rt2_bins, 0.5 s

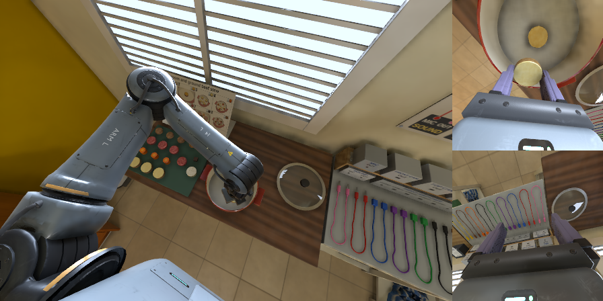R 413 -491 1196, 0 0 -100, 0 100 0, 94. L 324 49 915, 0 1 -100, 79 -62 -1, 54. Base. Head 29 64. Camera 214 30 1558, 38 21 -90, 48 -88 0

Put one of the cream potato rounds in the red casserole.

0 128 128 128 128 128 128 0 131 116 121 128 128 118 125 128 128 128 128 128
